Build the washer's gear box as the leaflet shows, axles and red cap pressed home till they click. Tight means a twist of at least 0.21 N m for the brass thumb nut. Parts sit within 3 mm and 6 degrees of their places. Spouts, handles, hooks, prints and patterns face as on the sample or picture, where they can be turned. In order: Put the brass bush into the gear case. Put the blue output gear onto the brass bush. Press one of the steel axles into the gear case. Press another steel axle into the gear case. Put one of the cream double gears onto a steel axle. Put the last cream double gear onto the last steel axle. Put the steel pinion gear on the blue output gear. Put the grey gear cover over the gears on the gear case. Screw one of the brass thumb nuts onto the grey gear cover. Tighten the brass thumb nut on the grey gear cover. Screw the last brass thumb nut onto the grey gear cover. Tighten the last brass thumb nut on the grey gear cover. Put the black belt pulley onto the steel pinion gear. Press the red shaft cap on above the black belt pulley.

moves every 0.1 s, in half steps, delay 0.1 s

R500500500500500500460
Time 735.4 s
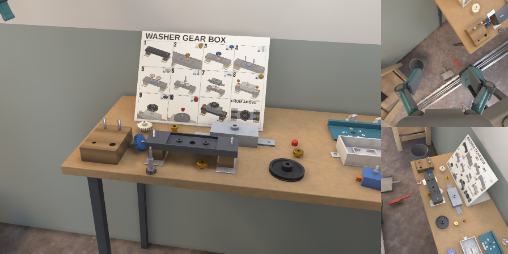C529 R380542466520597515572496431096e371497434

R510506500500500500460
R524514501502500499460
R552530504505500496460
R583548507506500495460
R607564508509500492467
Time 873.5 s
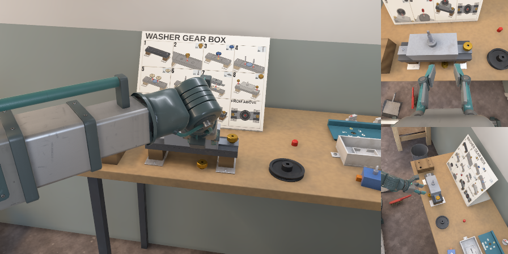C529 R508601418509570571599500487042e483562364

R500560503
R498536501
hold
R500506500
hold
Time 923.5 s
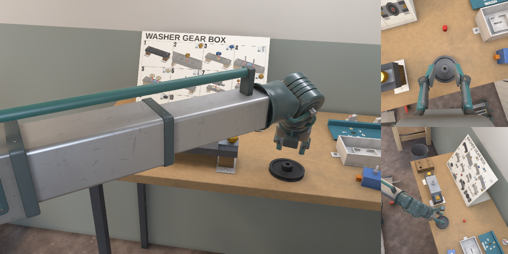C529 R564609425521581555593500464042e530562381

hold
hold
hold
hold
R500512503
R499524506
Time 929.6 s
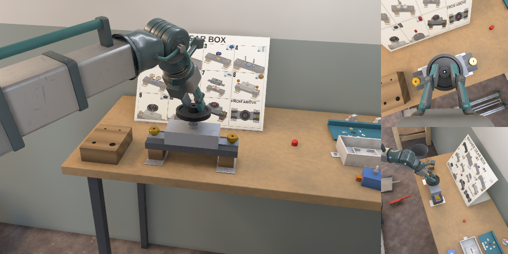C529 R503587440526581553590500456026e472544392

R500516500
R500514500
R500514500
R500514500
R500514500
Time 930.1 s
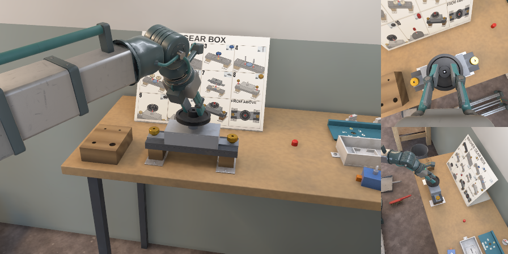C529 R503590440526581553590500456026e472547392

R500514500
R500514500
R499514498
R499512498500498500500
hold
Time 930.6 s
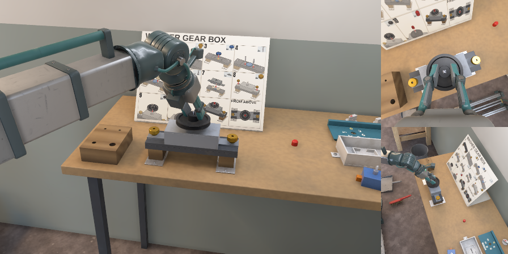C529 R503593440526581553590500456026e471549391

R500504500
R500502500500500500500
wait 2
R500500500500500500510
R500500500500500500509
hold
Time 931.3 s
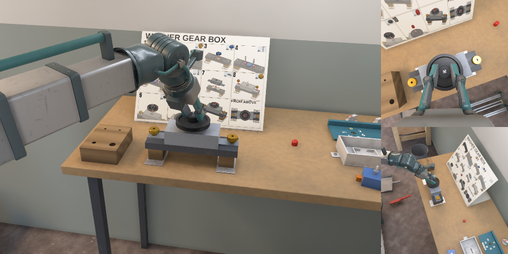C529 R503594440525581553590500457031e471550391

hold
hold
hold
R499484498
R500466497500500500496
R513440497
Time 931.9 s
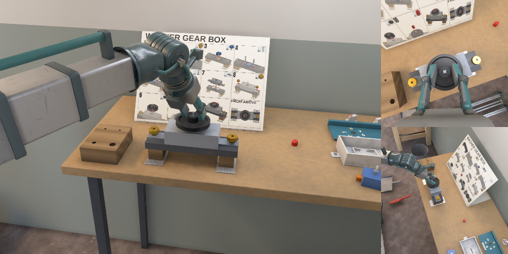C529 R503592440525581554590500457034e471549391

R531426500500502500500
R566434511
R596454520500504500500
R622474530502506499500
R634490533502506499500
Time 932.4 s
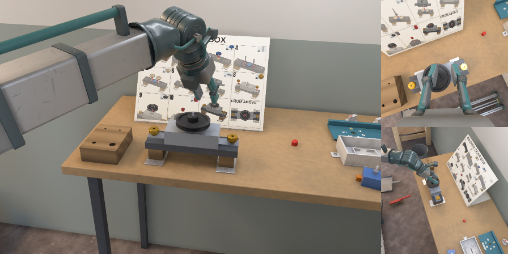C529 R513581442526581553590500456031e479539393

R637496536502506499500
R640500536502506499500
R641500538502506499500
R643500536502506499500
R643500536502506499500
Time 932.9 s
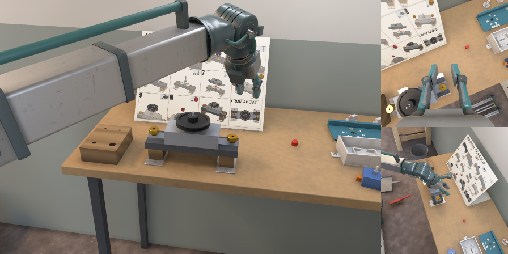C529 R541580449529580553588500452031e503538401

R640502536502506499500
R636512534502506499500
R624526533502506499500
R605546528
R580562523502504499500
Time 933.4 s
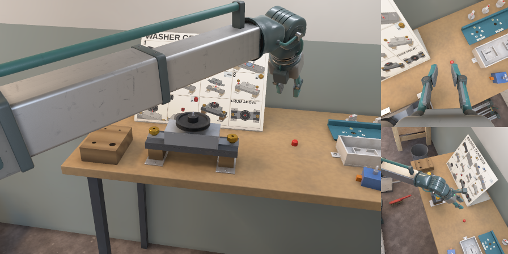C529 R568583456531579552586500449031e528539410

R554576516
R532586510
R518590506
R508594504
R505592503
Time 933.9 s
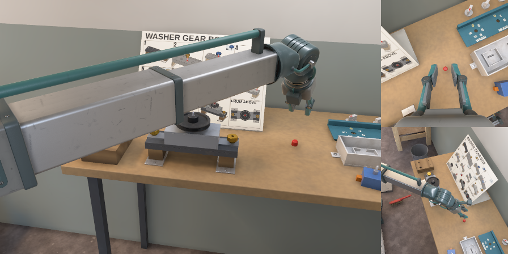C529 R577598458532579552585500448031e539553413

R503590503
R503574503
R500556503
R500532500
R500518500
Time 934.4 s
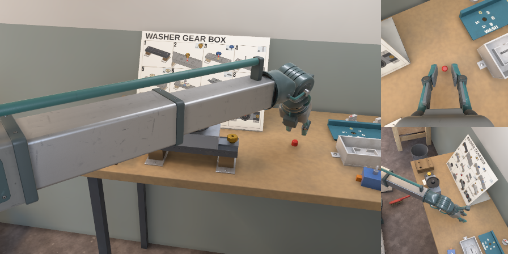C529 R578613459532579552585500448031e539567414

hold
R500502500
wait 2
R503510503
R504522505
R505534509
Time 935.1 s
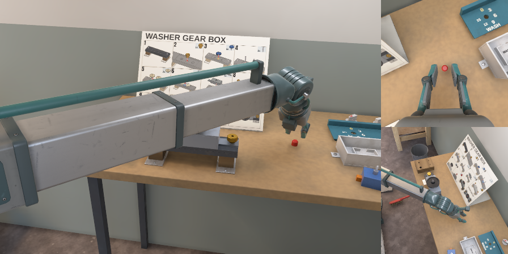C529 R578615459532579552585500448031e539569414

R506540511
R506538511
R505532509
R502520506
hold
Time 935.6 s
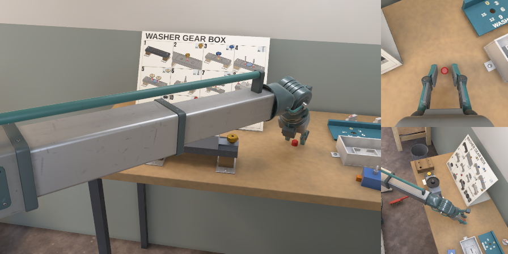C529 R579622461532579552585500448031e541575416

R500504500
hold
hold
hold
R500500500500500500468
hold
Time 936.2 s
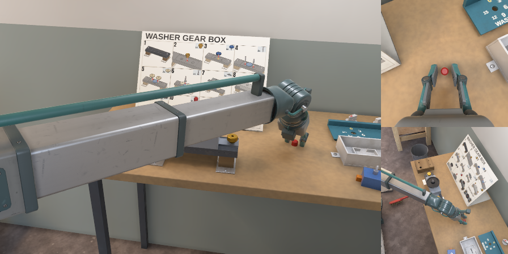C529 R579623461532579552585500448031e541577416

hold
hold
hold
hold
hold
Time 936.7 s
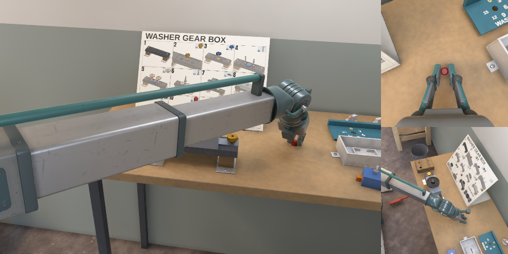C529 R579623461532579552585500448016e541577416

hold
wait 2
R500482500
R494466499
R474448493
R445442486500498500500
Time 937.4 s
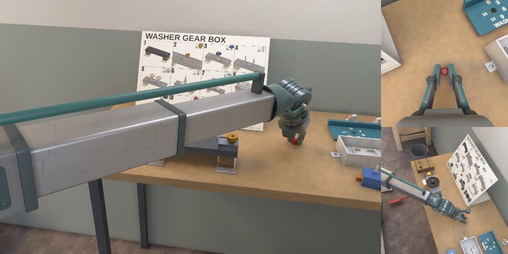C529 R579621461532579552585500448016e541575416

R413440475500496500500
R390438468
R376440464500494500500
R370442464500494500500
R369440465500494500500
